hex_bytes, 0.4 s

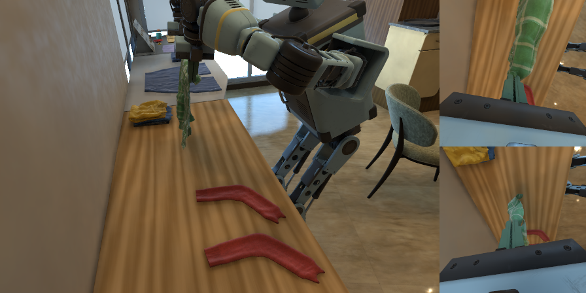R -160 282 1098, -8 97 -23, 97 13 22, 2. L -97 280 825, -18 97 17, 96 14 24, 2. Base. Camera 1445, -2 55 84, 100 4 0

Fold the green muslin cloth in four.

6DCAF78456E381082AFA76CFAEE7C96DE8007E8F9B800800800
